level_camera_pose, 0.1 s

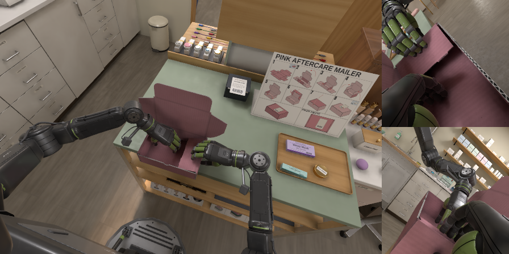R 66 664 289, -55 81 20, -78 -58 24, 31, tips 16 23 124, 21 69 125, 4 69 125, -12 66 122, -27 68 109. L -71 713 365, 3 100 8, -95 0 32, 72, tips 15 -3 124, 21 -91 125, 4 -91 125, -13 -92 122, -27 -93 108. Base. Camera 1580, 5 83 55, 100 -5 0
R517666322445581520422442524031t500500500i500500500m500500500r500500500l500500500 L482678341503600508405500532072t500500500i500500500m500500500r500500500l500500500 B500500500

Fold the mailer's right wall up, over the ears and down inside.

R516667324465593514412463528016t500506499i500498500m500499500r500499500 L480682341498600509405495532058t500500501i501510502
